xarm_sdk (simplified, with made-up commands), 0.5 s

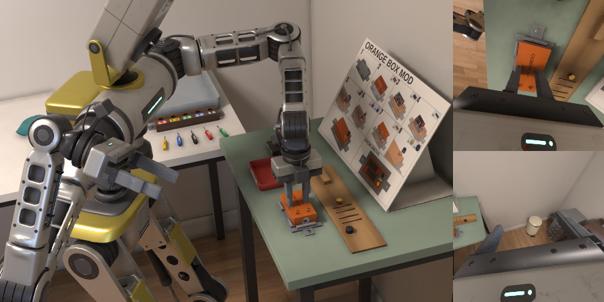R 310 -381 1249, 93 3 -37, 18 -90 39, 110. L 411 90 887, 0 0 -100, 83 55 0, 30. Base. Camera 772 -1229 1910, -32 78 -54, 94 32 -9
right.set_servo_cartesian([309.9, -381.2, 1249.5, 133.5, -57.2, 52.9])
right.set_gripper_position(850)
left.set_servo_cartesian([410.6, 89.5, 887.0, -179.7, 0.0, 123.6])
left.set_gripper_position(230)
base.move(0.0, 0.0, 0.0)

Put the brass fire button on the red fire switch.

right.set_servo_cartesian([309.5, -381.0, 1251.0, 133.5, -57.2, 53.0])
left.set_servo_cartesian([421.8, 92.1, 907.3, -179.7, -10.5, 159.3])
left.set_gripper_position(261)
base.move(-0.1, 0.1, 0.0)
